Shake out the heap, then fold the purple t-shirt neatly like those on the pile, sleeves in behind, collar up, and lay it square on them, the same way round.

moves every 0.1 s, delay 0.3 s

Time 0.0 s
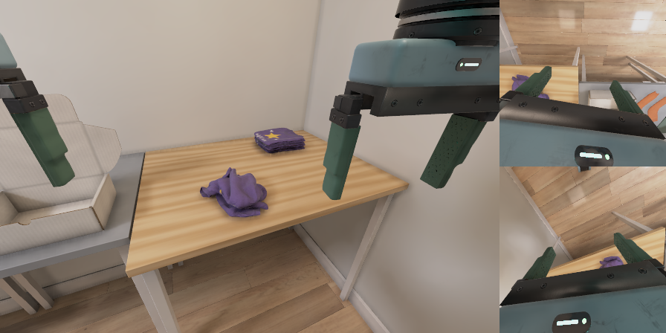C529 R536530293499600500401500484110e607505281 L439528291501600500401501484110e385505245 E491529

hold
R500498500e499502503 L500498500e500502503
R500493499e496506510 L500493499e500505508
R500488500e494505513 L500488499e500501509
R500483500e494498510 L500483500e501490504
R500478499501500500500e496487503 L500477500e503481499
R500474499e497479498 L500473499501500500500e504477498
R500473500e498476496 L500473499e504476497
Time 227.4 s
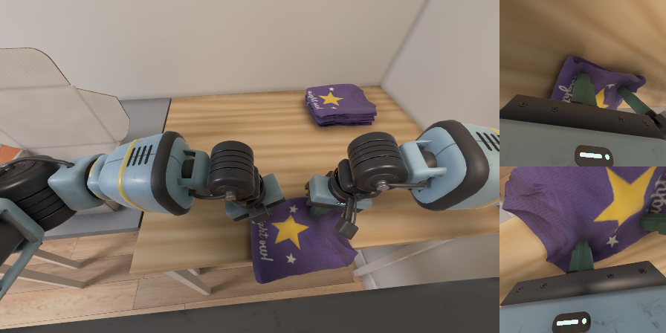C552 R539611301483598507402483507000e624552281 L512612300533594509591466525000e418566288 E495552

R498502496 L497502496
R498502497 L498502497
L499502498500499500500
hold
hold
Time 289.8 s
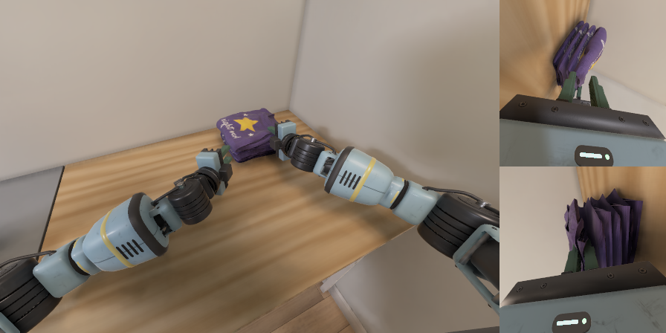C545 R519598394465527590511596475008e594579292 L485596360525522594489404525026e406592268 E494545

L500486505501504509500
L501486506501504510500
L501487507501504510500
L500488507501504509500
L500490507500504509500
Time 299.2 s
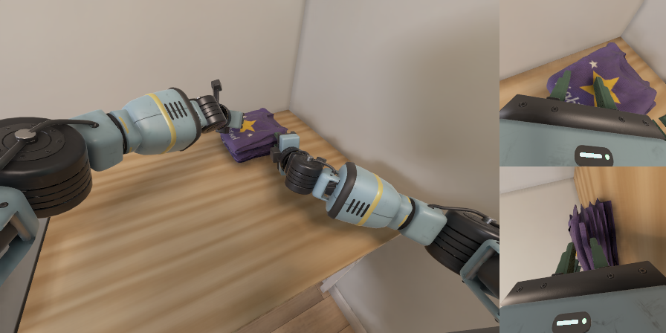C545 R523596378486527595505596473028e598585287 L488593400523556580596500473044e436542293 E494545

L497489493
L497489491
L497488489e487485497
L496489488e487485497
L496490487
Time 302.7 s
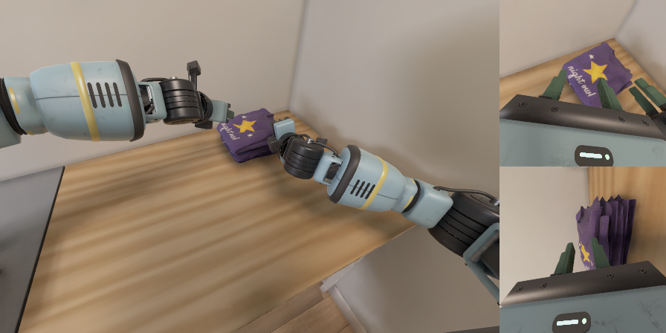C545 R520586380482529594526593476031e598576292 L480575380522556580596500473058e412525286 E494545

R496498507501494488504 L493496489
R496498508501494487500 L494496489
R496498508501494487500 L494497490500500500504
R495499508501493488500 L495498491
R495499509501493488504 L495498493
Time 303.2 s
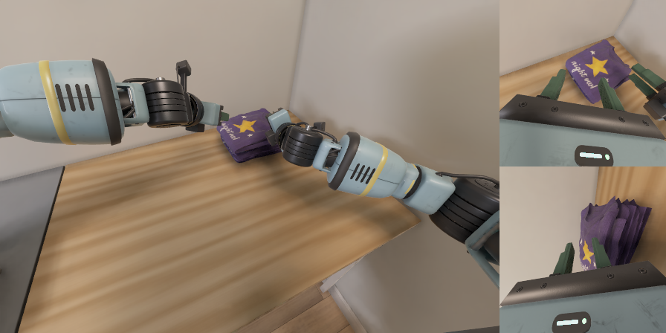C545 R518583384479532593545587480035e596570295 L476573373523556579596500472062e405523283 E494545

R496499511501494487500 L496498494
R496500511501494487500 L497498494500500500504e495496496
R495500511501493487500 L498499496e497496497
R495499511501493487503 L499499498e499499499
R495499511500494487500 Le499499499
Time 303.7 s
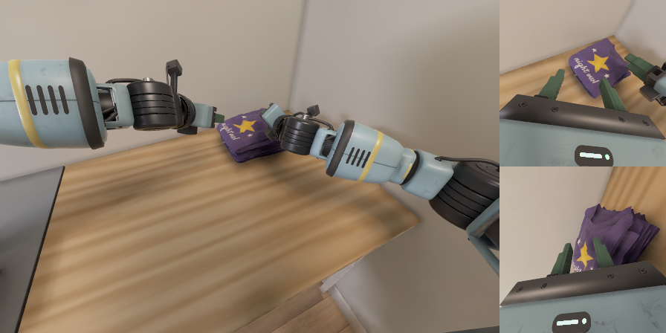C545 R515582389477535591567574489039e594564298 L474571369523556580596500472066e401522280 E494545

R495500512500494487500
R495499512501493487500
R495500512501493488504
R495501512501494488500
R495501512501494487500
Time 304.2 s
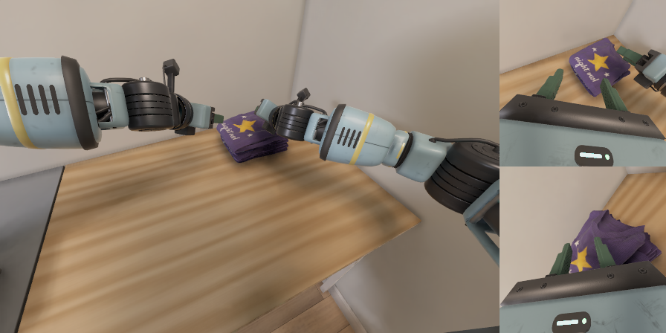C545 R512582395475540588584555499042e589556301 L473571368523556580596500472070e400520279 E494545

R495500512501493487500
R495500513501494487504
R495500512501494487500
R495501511501493487500
R497501511501493487500
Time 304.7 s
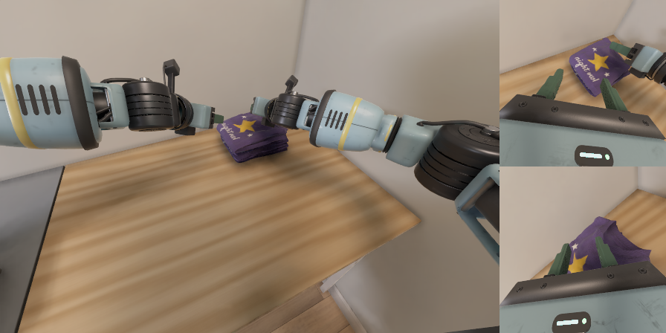C545 R510582402474545586594533511046e582550304 L473571368523556580596500472070e400521279 E494545

R496501511500494488500
R495502512500496492500
R495505513501498495503
R496509513501499496500
R496511512500498497500
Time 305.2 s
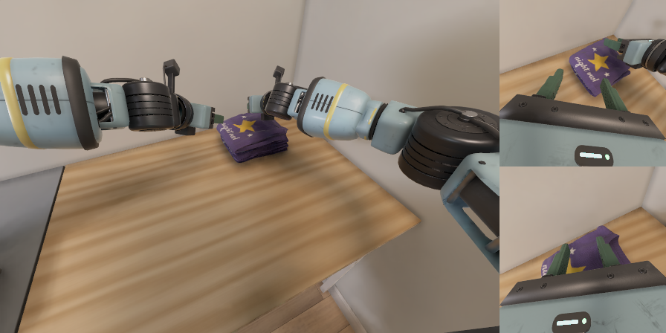C545 R507582408476550583597509523050e572545306 L473571368523556580596500472070e400521279 E494545

R496511510500498497500
R498511507500499497500
R499511503
R500510501
R500509500
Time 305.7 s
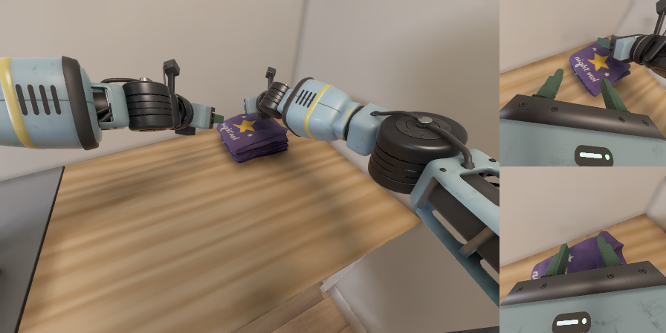C545 R505586415476551583596501527053e560548305 L473571368523556580596500472070e400521279 E494545

R499510500
R500510500
R500509500
R501508500
R500508500
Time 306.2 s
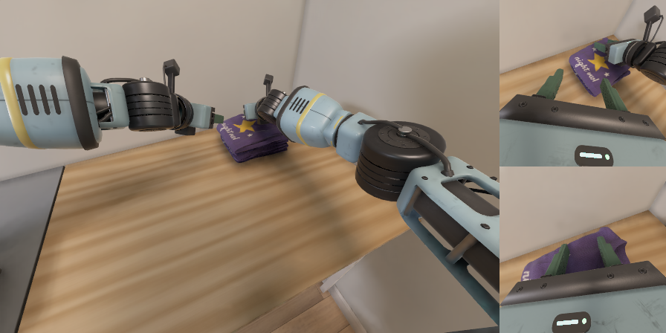C545 R504592416476551582596500527053e556552305 L473571368523556580596500472070e400521279 E494545

R500508500
R500508500
R500506500
R500505500
hold
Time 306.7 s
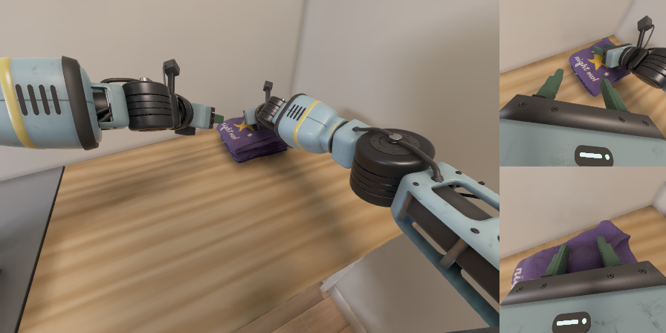C545 R504596416477551583596500527053e555554304 L473571368523556580596500472070e400521279 E494545

hold
hold
R500497500
R500493499
R501489499
R500487499
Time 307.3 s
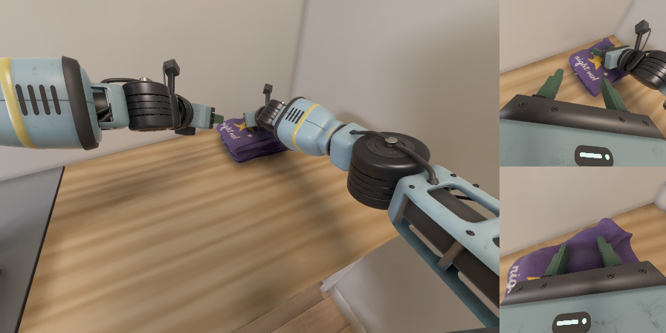C545 R505598416476551583596500527053e554556304 L473571368523556580596500472070e400521279 E494545

R501486498e509488502
R501488497500499500500e509487503
R501491498e508491501
R501494497e508495501
R502497494
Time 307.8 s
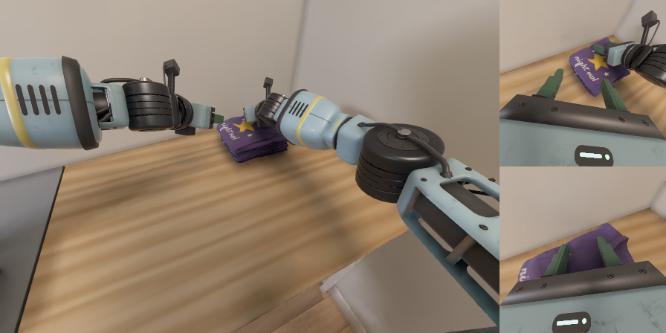C545 R504594415477551582596500527053e558551305 L473571368523556580596500472070e400521279 E494545

R503498492
R506500488
R506500485
R507500484
R506500485
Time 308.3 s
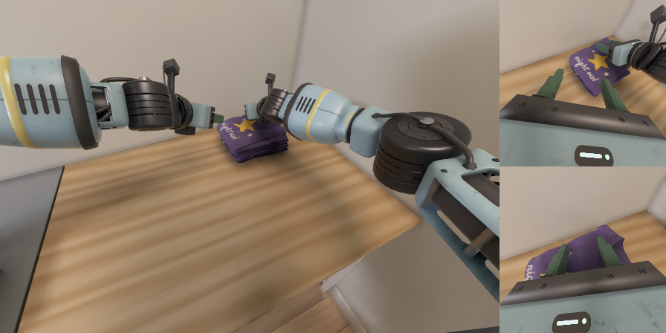C545 R506590412476551582596500528053e564548306 L473571368523556580596500472070e400520279 E494545

R505500488
R503500490
R503502494
R501504497
R501507498
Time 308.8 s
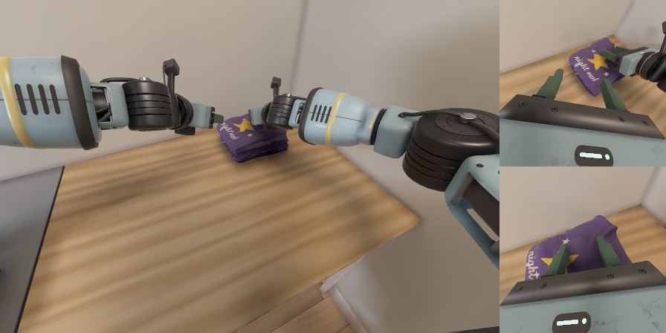C545 R509590405476551583596500528053e575546305 L473571368523556580596500472070e400520279 E494545

R500509498
R501511499
R500512499
R500512499
R500511499
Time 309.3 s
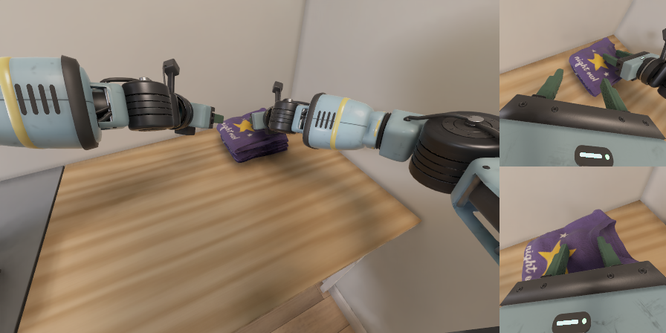C545 R510592402476551582596500528053e578547305 L473571368523556580596500472070e400520279 E494545

R501509499
R501508499
hold
R500505500
R500502500
